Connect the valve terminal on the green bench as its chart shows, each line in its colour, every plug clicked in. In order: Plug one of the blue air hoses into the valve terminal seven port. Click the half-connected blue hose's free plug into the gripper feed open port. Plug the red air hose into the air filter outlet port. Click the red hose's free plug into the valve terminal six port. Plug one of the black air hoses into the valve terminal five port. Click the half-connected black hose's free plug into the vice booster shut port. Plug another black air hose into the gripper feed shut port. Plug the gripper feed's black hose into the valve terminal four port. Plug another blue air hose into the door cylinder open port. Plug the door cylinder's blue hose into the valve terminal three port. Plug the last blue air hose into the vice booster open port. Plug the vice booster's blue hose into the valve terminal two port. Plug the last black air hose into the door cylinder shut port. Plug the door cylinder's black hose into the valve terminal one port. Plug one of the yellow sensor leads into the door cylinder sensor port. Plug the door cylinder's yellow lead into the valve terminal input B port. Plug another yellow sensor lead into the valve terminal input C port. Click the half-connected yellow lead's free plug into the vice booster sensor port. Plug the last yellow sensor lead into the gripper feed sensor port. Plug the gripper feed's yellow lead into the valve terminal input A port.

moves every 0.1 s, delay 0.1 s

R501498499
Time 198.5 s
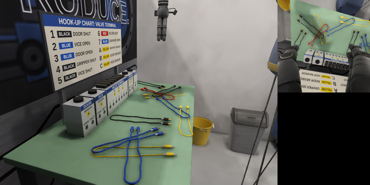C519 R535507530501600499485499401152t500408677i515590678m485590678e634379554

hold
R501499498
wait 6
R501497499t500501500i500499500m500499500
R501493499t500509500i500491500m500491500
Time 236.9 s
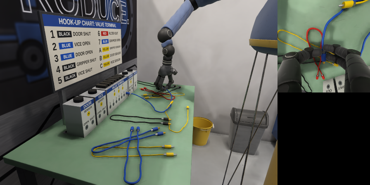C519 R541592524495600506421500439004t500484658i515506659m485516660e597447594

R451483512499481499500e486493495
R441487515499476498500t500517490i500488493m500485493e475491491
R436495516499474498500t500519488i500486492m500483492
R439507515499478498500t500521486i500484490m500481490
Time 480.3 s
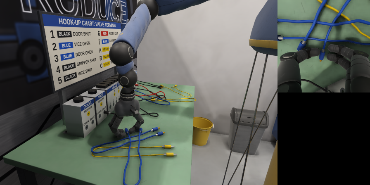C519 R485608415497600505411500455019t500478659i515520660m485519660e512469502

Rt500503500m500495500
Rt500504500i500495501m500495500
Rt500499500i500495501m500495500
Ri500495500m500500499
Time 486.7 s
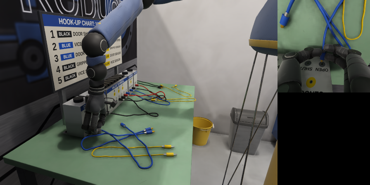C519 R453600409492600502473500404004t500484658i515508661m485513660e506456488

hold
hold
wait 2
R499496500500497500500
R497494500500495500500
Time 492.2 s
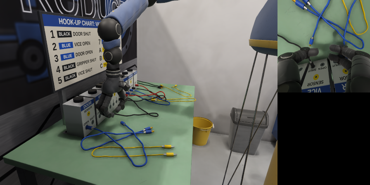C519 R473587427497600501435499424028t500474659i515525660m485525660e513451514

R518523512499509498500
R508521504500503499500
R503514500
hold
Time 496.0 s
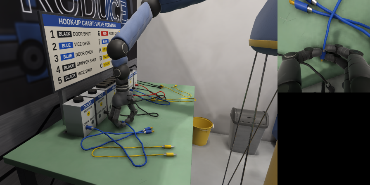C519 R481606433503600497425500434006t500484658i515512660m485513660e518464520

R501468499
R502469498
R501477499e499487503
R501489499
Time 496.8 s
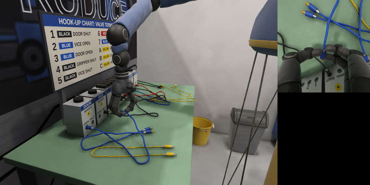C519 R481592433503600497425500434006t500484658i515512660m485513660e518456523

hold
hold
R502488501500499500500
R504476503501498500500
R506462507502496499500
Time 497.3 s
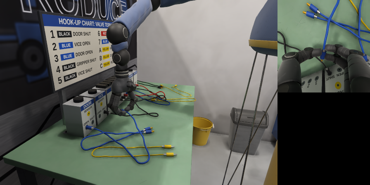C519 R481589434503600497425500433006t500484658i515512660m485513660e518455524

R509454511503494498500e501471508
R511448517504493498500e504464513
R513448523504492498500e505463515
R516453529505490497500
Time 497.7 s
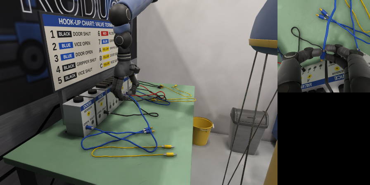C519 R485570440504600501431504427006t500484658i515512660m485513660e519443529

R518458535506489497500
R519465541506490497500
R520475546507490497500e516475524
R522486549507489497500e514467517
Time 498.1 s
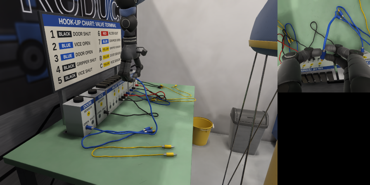C519 R492556454506600508442510419006t500484658i515512660m485513660e525430539

R522496550507488497500e513460513
R522505552507488498500e515473515
R519511549507489499500e514494516
R509523538507489499500e505510509
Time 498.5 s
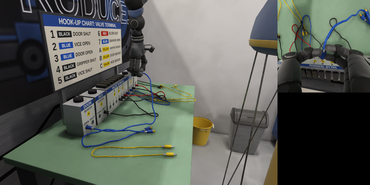C519 R500554475506598518456519412006t500484658i515512660m485513660e532416546

R497533524507490499500e494525497
R483540502507491500500e480531479
R473543486506491500500
R469542478505491501500
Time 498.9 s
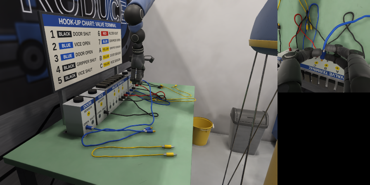C519 R498569486504596528471528409006t500484658i515512660m485513660e530424545

R470543478504492501500
R472544485503494502500
R476544493503496502500e485530471
R480540503e491527480
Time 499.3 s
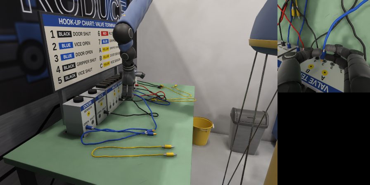C519 R486586480502594534480533408006t500484658i515512660m485513660e519437528

R484531509e497522491
R486519510499499501500
R488509506
R493502502
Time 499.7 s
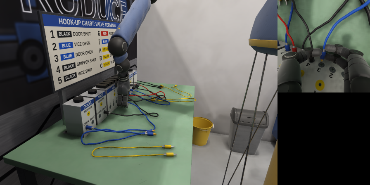C519 R478600484500594535482534408006t500484658i515512660m485513660e516445523

R498499499
R500498499500500501500
hold
hold
R499495498
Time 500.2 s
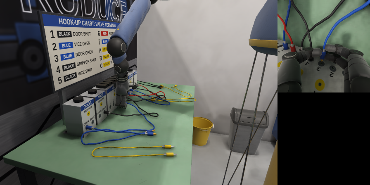C519 R476601484499594535481534408006t500484658i515512660m485513660e516446523

R496492497
R496494498
R497498500
R498500501
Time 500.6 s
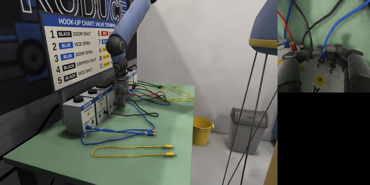C519 R475599484499594535481534408006t500484658i515512660m485513660e516445523

R498500501
R498499500
R498498500
R497498500
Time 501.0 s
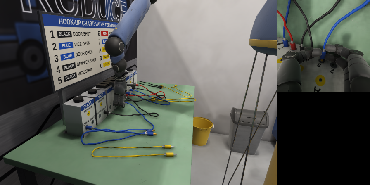C519 R474600484499594535481534408006t500484658i515512660m485513660e516446522

R496498500e501508501
R497498500e501509501
R497498500500500500500
R498498500
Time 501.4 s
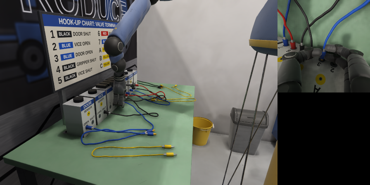C519 R473600485500594535481534408005t500484658i515512660m485512660e516447523

hold
hold
R497498500
R493498501
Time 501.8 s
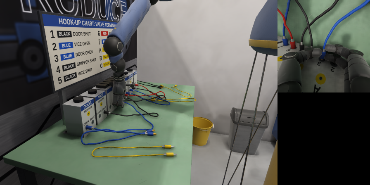C519 R472600485500594535481534408005t500484658i515512660m485512660e516447523

R491498502
R490498502
R490498502
R492498502
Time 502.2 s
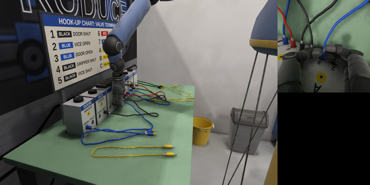C519 R471600485500594535481534408005t500484658i515512660m485513660e516447523

R492498502
R493498501
R496498500
R499498499
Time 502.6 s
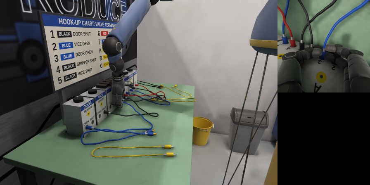C519 R471600485499594535482534408005t500484658i515512660m485513659e516448523

R500498499
hold
hold
Rt500518488i500484490m500484491
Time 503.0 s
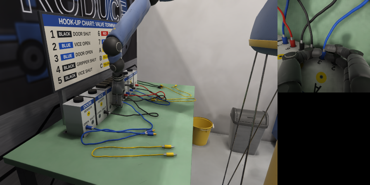C519 R471600485499594535481534408005t500484658i515512660m485512659e516447523

Rt500508495i500495495m500495496
Rt500495500i500507499m500507500
Rt500491501i500512500m500511501
Rt500490501i500512500m500512501
Ri500508501m500510501
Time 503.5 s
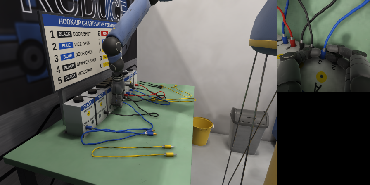C519 R470600485499594535481534408014t500480658i515517659m485517659e516447523

Rt500497500i500503500m500507500
Rm500505500
Rt500501500i500499500
Rm500501500
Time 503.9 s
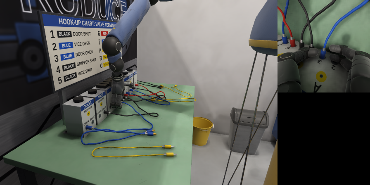C519 R470600485499594535481534408030t500474658i515525660m485528660e516447523

R501498499m500498500
Rm500496500
R502493496m500496500
R504483492m500496500
R509475486500497500500m500498500
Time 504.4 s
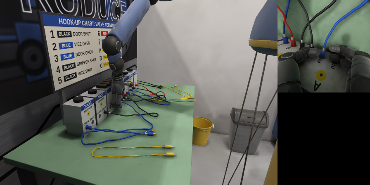C519 R471598484499594534481534408027t500475658i515524660m485525660e516447523

R514471481499491500500e500482502
R522477471498480499500e500482502
R529486460496468498500
R534496455495458497500e507505515
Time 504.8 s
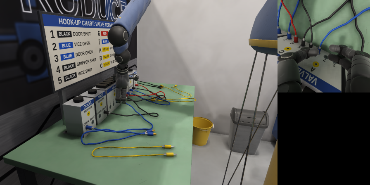C519 R475589477494594532495532405026t500475658i515524660m485524660e517439524

R532497456495453497500e510510519
R531499458495451496500e508504516
R528499460495451495500e505495509
R528500461496452494500
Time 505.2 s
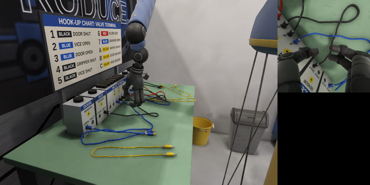C519 R488588458482597518556525421026t500475658i515524660m485524660e519440529

R527499462497451493500
R526498462499451493500e496495494
R526499462500451493500
R527500459501451493500e493510486
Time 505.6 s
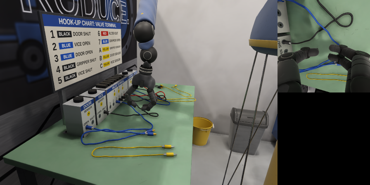C519 R501588440486599501598514486026t500475658i515524660m485524660e518437527

R528499457502451493500e490512479
R531501456503453494500e484505461
R532503451503455495500e479499447
R529507455503464496500e483506447
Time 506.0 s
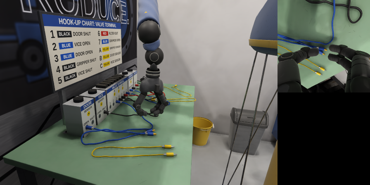C519 R513589422496600497584505554026t500475658i515524660m485524660e512439514

R523513466503476497500e491524466
R515517480502488499500e498533486
R509520492
R503513498500499500500
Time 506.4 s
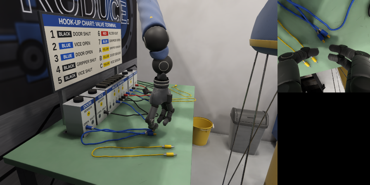C519 R521595410500600500564500577026t500475658i515524660m485524660e507447498

R501506499
hold
hold
hold
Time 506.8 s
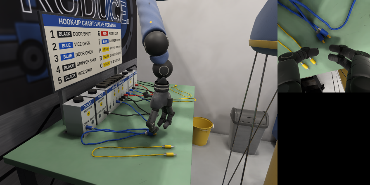C519 R521598410500600500564500577026t500475658i515524660m485524660e507450497

hold
R499506499498501498500
R498513498496501496500
R498517498497501496500
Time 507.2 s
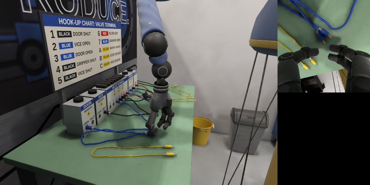C519 R521600409502600499564500577026t500475658i515524660m485524660e507451498

R498517498498501498500
R498514494498500499500
R495509491499499500500
R493504487500496500500
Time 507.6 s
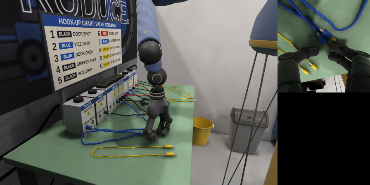C519 R519607407505600495564500577026t500475658i515524660m485524660e509457500

R491501485500493500500
R490499483500491500500
R490499484500490500500
R491499485500492501500
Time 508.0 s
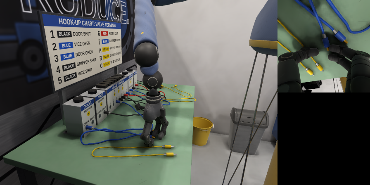C519 R516608402506600496558500582026t500475658i515524660m485524660e507458493

R492499487500495501500
R496498492e498497491
hold
hold
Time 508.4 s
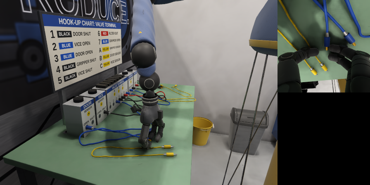C519 R512607397506600496551500586026t500475658i515524660m485524660e506457487

hold
hold
R501499499
R499499500500499500500
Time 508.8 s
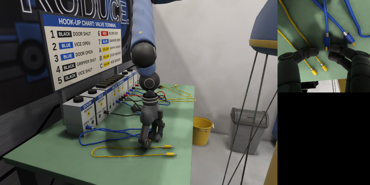C519 R512607398506600496551500586026t500475658i515524660m485524660e505456487

R494499503500496500500
R488499506500494500500
R486499507500493500500
R486498507500492500500e502504507
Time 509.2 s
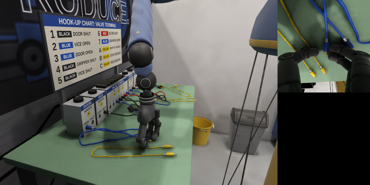C519 R509608399506600496546500589026t500475658i515524660m485524660e505455488

R487498507501492500500e504511512
R489499506501494500500
R494501503500497500500
R499502500
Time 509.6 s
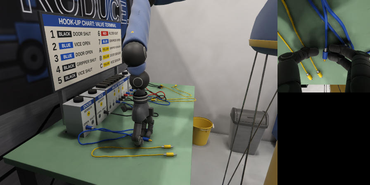C519 R504607402507600497537500593026t500475658i515524660m485524660e506457491

hold
Ri500501501
hold
hold
R503500498t500505500i500496501m500495500
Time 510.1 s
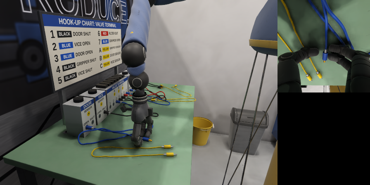C519 R503608403507600497536500593026t500475658i515523659m485524660e506457491

R505500497
Ri500496501m500495500
Rt500503500i500496501m500495500
R502500499t500503500i500496501m500495500
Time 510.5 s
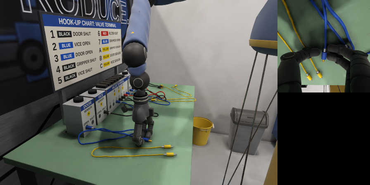C519 R504608402507600497536500593018t500479658i515519659m485519660e506457491

Rt500503500i500496501m500495500
Rt500503500i500496501m500495500
Rt500499500i500496501m500501500
Rt500498500i500496501m500501500
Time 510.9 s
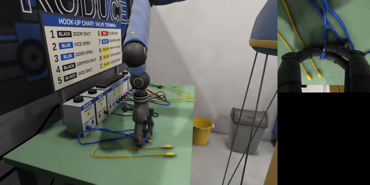C519 R504608402507600497536500593010t500482659i515515660m485515661e506457491

Ri500495500m500501499
hold
Ri500499501
Rt500509496i500495497m500493497
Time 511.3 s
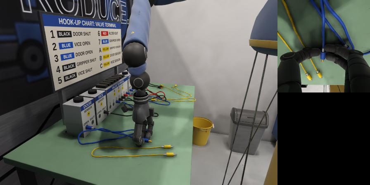C519 R504608402507600497536500593011t500480659i515511660m485516660e506457491

Rt500517491i500489494m500487494
Rt500523486i500484490m500482490
R501499499
R501495499i500483490m500482490
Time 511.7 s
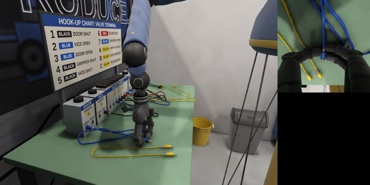C519 R504608402507600497536500593006t500484657i515511659m485514659e506458491

R501489499
R501479499
R501471499
R501468499
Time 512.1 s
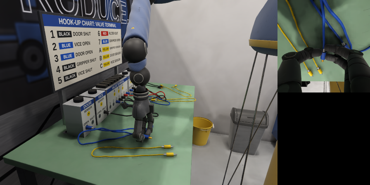C519 R504604402507600497536500593006t500484657i515511659m485514659e506455492

R502472499
R501483499
hold
hold
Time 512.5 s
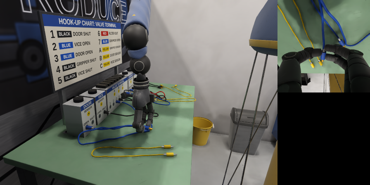C519 R504593402507600497536500593006t500484657i515511659m485514659e506448495

hold
hold
R503489502499509501500
R503479506498520502500
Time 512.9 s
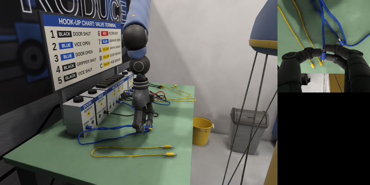C519 R504593402507600497537500593006t500484657i515511659m485514659e506448495

R502473511498533502500e509494534
R499473514497542502500e511496535
R492479515497546503500
R486488515498547504500
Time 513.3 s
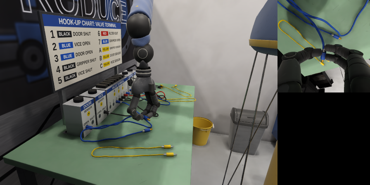C519 R504583407500600491578505563006t500484657i515511659m485514659e510445507

R482496514499548505500
R481502512500548505500e504512507
R480504512500549505500e502512500
R481504511501548505500e499512494
